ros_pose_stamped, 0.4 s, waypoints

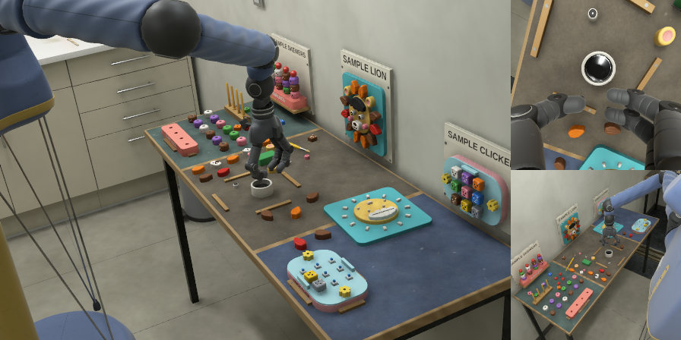R 507 -650 877, -1 0 -100, 100 5 -1, 27, tips 0 -26 158, 15 24 161, -15 24 161. Base. Camera -620 -1880 1735, 59 67 -45, 71 -70 -11
pose: {position: {x: 0.5072, y: -0.6501, z: 0.8771}, orientation: {x: -0.688, y: -0.725, z: 0.004, w: 0.001}}
gripper: {position: 0.0269}
thumb: {thumb_x: 0.0000, thumb_y: -0.0258, thumb_z: 0.1584}
index: {index_x: 0.0152, index_y: 0.0235, index_z: 0.1605}
middle: {middle_x: -0.0152, middle_y: 0.0237, middle_z: 0.1606}
base: {forward: 0.0000, left: 0.0000, turn_left: 0.000}

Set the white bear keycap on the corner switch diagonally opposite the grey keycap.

pose: {position: {x: 0.5817, y: -0.5262, z: 0.8777}, orientation: {x: -0.645, y: -0.764, z: 0.000, w: 0.003}}
thumb: {thumb_x: 0.0000, thumb_y: -0.0263, thumb_z: 0.1590}
index: {index_x: 0.0152, index_y: 0.0236, index_z: 0.1604}
middle: {middle_x: -0.0152, middle_y: 0.0239, middle_z: 0.1605}
